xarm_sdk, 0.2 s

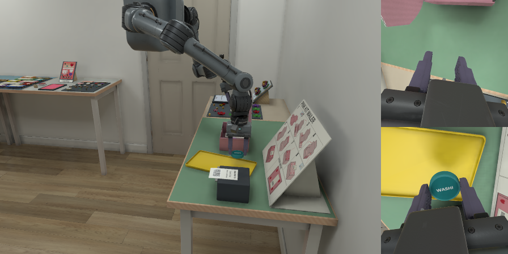R 546 -288 84, 1 0 -100, 96 29 1, 49. L 379 155 151, 35 -3 -94, -93 -15 -34, 40. Base. Camera 846 -1294 605, -42 83 -37, 89 45 -1
right.set_servo_cartesian([545.9, -288.2, 84.3, 179.5, 0.4, 107.1])
right.set_gripper_position(442)
left.set_servo_cartesian([378.9, 154.7, 151.0, -159.8, -4.4, -82.5])
left.set_gripper_position(361)
base.move(0.0, 0.0, 0.0)

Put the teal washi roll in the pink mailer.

right.set_servo_cartesian([514.7, -251.1, 95.0, 179.6, 0.2, 107.2])
right.set_gripper_position(411)
left.set_servo_cartesian([379.2, 154.6, 151.2, -159.7, -4.4, -82.5])
